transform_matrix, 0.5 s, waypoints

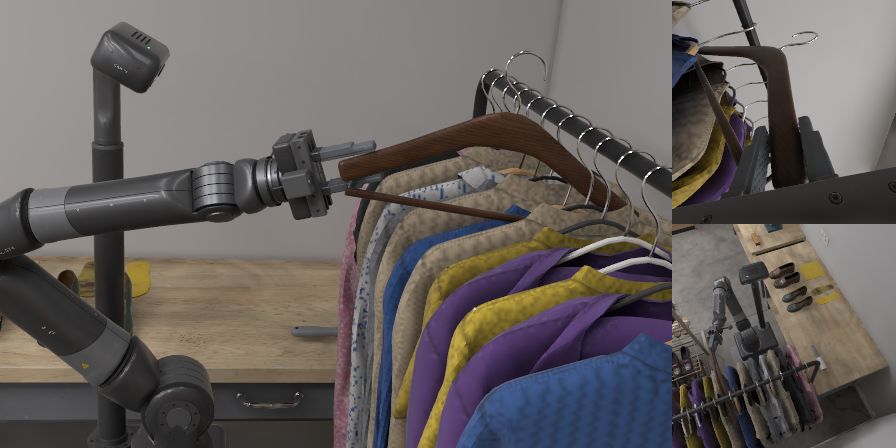R 309 -209 1484, 89 -33 32, -33 2 94, 31. Camera 104 -1316 1782, 14 93 -33, 99 -12 7
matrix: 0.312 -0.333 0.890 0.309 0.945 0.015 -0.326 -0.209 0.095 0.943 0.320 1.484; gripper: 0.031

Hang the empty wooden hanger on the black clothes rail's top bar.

matrix: 0.318 -0.262 0.911 0.375 0.945 0.017 -0.325 -0.209 0.069 0.965 0.253 1.461; gripper: 0.000
